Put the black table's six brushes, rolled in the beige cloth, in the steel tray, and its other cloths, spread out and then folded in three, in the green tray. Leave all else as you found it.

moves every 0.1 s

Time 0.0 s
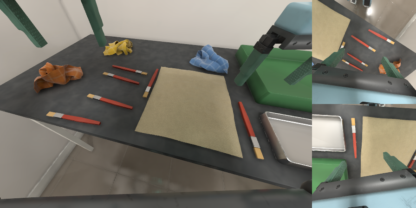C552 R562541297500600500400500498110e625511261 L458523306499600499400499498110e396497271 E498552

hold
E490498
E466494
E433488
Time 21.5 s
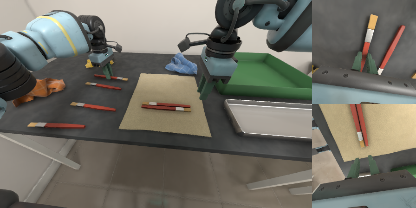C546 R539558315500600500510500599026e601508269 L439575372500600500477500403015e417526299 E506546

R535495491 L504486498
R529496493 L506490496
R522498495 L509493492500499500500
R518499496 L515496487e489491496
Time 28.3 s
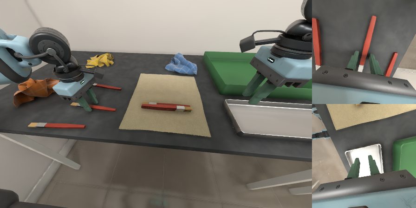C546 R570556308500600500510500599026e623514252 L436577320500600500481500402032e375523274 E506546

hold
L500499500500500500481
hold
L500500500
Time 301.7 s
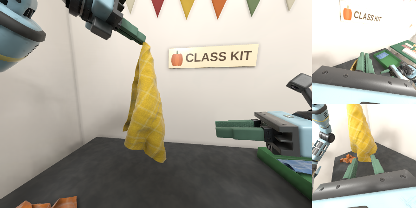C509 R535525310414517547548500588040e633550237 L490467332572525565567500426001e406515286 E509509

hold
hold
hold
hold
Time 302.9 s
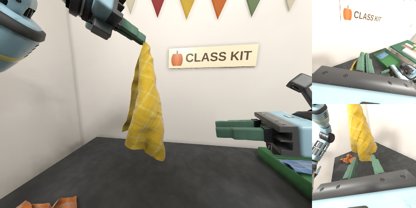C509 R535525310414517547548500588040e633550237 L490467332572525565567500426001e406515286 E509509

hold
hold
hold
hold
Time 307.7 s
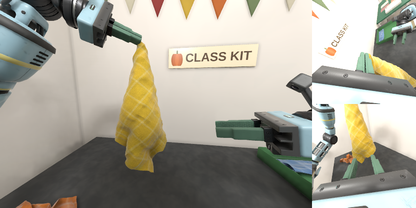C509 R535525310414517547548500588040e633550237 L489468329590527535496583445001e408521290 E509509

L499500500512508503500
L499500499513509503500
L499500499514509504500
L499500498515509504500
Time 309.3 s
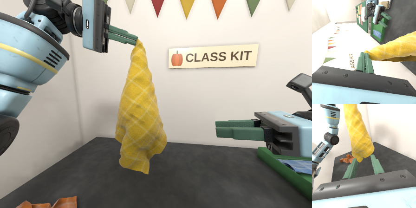C509 R535525310414517547548500588040e633550237 L486469327596529506471590531001e416521292 E509509

L499501499507505502500
L499501500506504502500
L500500500504502501500
L500500500502501500500
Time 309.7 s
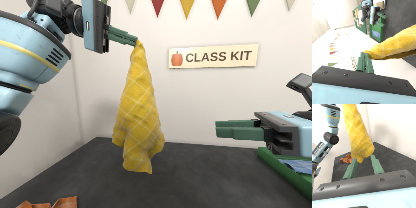C509 R535525310414517547548500588040e633550237 L486469327595531503470587540001e417520292 E509509

L500500500501501500500
hold
hold
hold
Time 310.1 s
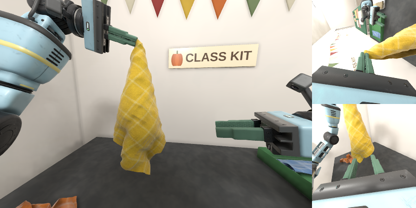C509 R535525310414517547548500588040e633550237 L486469327595531503471586541001e418520292 E509509

hold
hold
hold
hold
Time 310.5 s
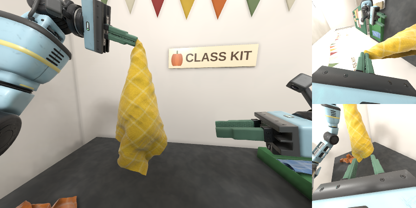C509 R535525310414517547548500588040e633550237 L486469327595531503471586541001e418520292 E509509

hold
hold
hold
hold
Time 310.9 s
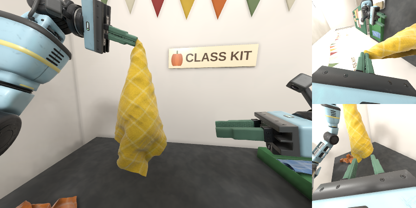C509 R535525310414517547548500588040e633550237 L486469327595531503471586541001e418520292 E509509

hold
hold
hold
hold
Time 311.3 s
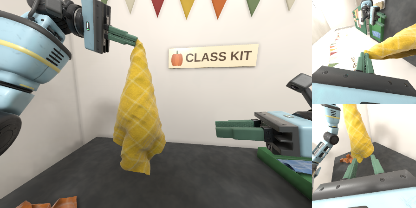C509 R535525310414517547548500588040e633550237 L486469327595531503471586541001e418520292 E509509

hold
hold
hold
hold
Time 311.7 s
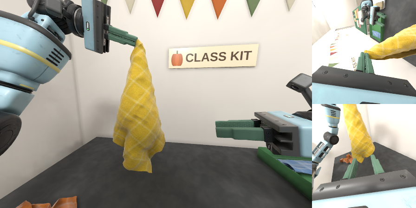C509 R535525310414517547548500588040e633550237 L486469327595531503471586541001e418520292 E509509

hold
hold
hold
hold
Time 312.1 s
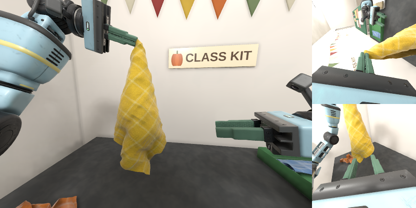C509 R535525310414517547548500588040e633550237 L486469327595531503471586541001e418520292 E509509

hold
hold
hold
hold
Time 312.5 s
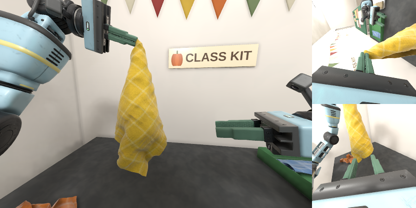C509 R535525310414517547548500588040e633550237 L486469327595531503471586541001e418520292 E509509

hold
hold
hold
L500500500499499500500
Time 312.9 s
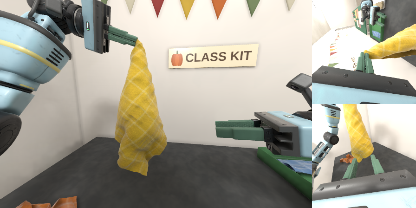C509 R535525310414517547548500588040e633550237 L486469327595531503471586541001e418520292 E509509

L500500500497497499500
L500500501496496498500
L500500501494496498500
L500500501493495498500
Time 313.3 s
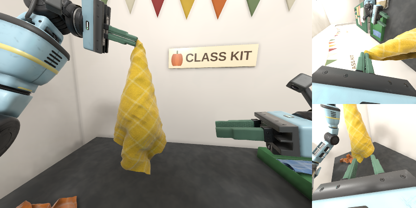C509 R535525310414517547548500588040e633550237 L486469327596529506471590533001e416521292 E509509

L501499501492494498500
L501499501492493497500
L501500502491492496500
L500500502489492496500
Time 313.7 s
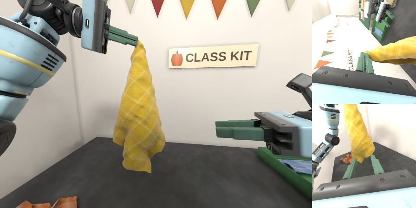C509 R535525310414517547548500588040e633550237 L486469328596526514472595517001e413523292 E509509

L501500502488492497500
L501500502488491496500
L501500502488490496500
L500501502487489496500
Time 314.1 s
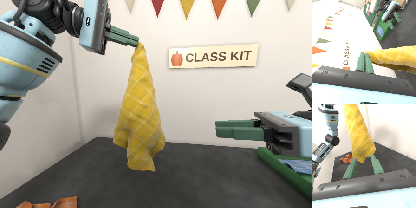C509 R535525310414517547548500588040e633550237 L487469329594524523477597495001e410525292 E509509

L501500501486489496500
L500500502486489495500
L501500502486489495500
L501501503485489495500
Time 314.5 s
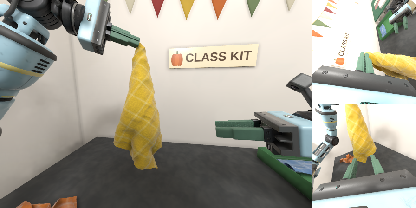C509 R535525310414517547548500588040e633550237 L487469330591523534487595471001e407525291 E509509

L501500502485489495500
L500500502486489495500
L500501501486489496500
L500502502485489496500
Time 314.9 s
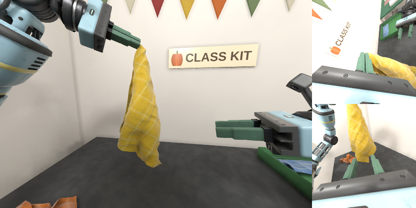C509 R535525310414517547548500588040e633550237 L487470331586526544500586449001e406523290 E509509

L501501502486489495500
L500501502487489495500
L500501502487490496500
L500501502487490496500
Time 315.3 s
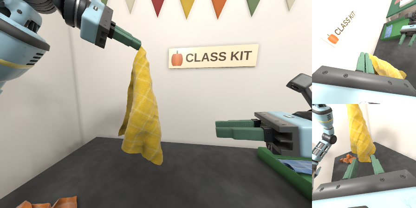C509 R535525310414517547548500588040e633550237 L488470332580530552515574434001e406520288 E509509

L501500501489490494500
L501500501491491492500
L500500502492491490500
L500500503491490490500
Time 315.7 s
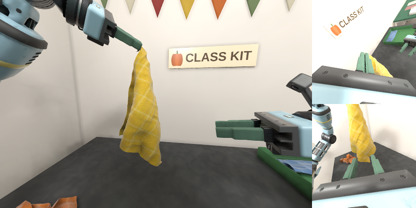C509 R535525310414517547548500588040e633550237 L488470333576527559534561428001e405519287 E509509

L501500503491490490500
L501499502491490490500
L501500503491490490500
L501500503491490490500
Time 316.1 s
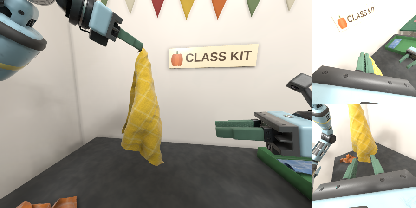C509 R535525310414517547548500588040e633550237 L488470334570525567553544428001e405518287 E509509

L501500503490489490500
L500500503490489490500
L500501504491490490500
L500501504492490490500
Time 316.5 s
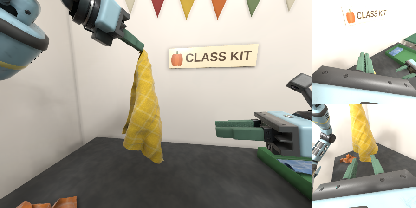C509 R535525310414517547548500588040e633550237 L488471336563525574570524433001e406517287 E509509

L500500502495494494500
L500499500498498498500
L500500500
hold
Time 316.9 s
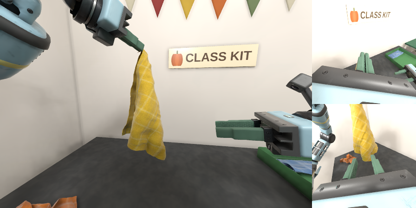C509 R535525310414517547548500588040e633550237 L488470336561525576573519435001e407516287 E509509

hold
L501500501496496496500
L501501502492492492500
L501501503491490491500e511498503
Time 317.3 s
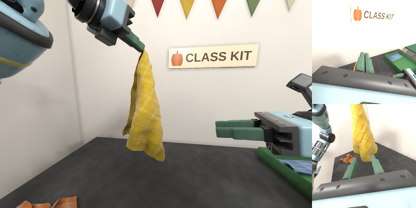C509 R535525310414517547548500588040e633550237 L489471336557526578579509440001e408515287 E509509

L500501504491489490500
L500501504491489490500
L500501503491490490500
L500501503491490490500
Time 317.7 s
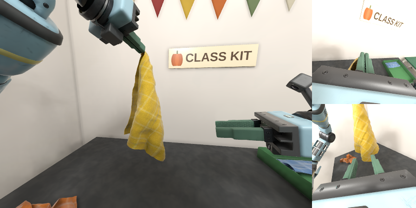C509 R535525310414517547548500588040e633550237 L489471338548530583588488453001e412514287 E509509

L500501503491490491500
L500501503492490491500
L501501503492491491500
L501501503494491490500
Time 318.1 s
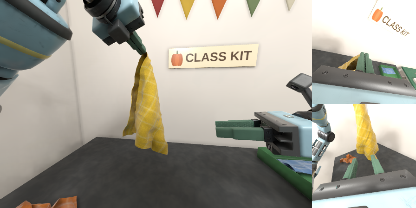C509 R535525310414517547548500588040e633550237 L489472339540534585590471469001e416511287 E509509

L500500503497490488500
L501500503498490488500
L501500504497489488500
L501500504497489487500
